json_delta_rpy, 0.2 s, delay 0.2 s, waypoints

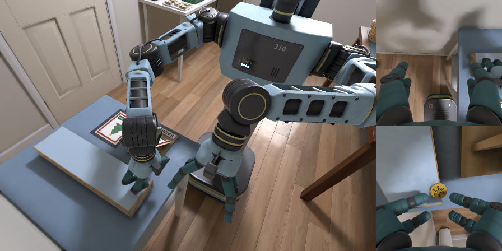R 584 -168 57, 0 0 -100, -98 17 0, 31, tips 19 -24 109, 19 24 109, -19 24 110, -19 -23 109. L 611 5 202, 45 -2 -89, -4 -100 0, 112, tips 19 66 131, 19 -66 131, -19 -66 131, -19 67 131. Base. Camera 784 18 605, -62 -24 -75, -45 89 9

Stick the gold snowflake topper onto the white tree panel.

{"right": {"position": {"x": -0.2, "y": -0.4, "z": -11.8}, "rotation": {"roll": 0.0, "pitch": 0.1, "yaw": -0.3}, "thumb": {"thumb_x": 0.0, "thumb_y": 0.9, "thumb_z": 0.1}, "index": {"index_x": 0.0, "index_y": 0.1, "index_z": -0.1}, "middle": {"middle_x": 0.0, "middle_y": 0.1, "middle_z": 0.1}, "ring": {"ring_x": 0.0, "ring_y": 0.3, "ring_z": 0.1}}, "left": {"position": {"x": 0.4, "y": -0.7, "z": -0.2}, "rotation": {"roll": 0.2, "pitch": 0.2, "yaw": -0.5}, "thumb": {"thumb_x": 0.0, "thumb_y": 0.7, "thumb_z": -0.1}, "ring": {"ring_x": 0.0, "ring_y": 0.4, "ring_z": 0.0}}, "base": {"forward": 0.0, "left": -0.1, "turn_left": 0.0}}
